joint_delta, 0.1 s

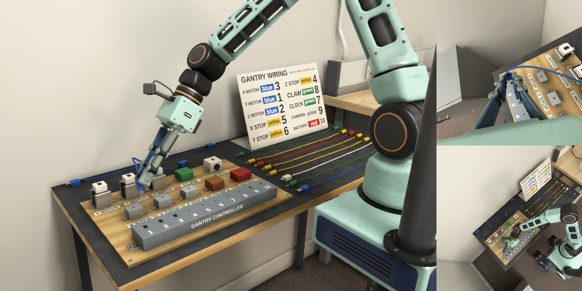R joints 9 28 47 116 30 29 -72, 378 386 157, -6 62 -78, 98 -13 -17, 16. Torso joints 307. Base. Camera -309 676 514, 76 -53 -37, -58 -82 -1

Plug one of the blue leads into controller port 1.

R498543524548472400411484 B500500500
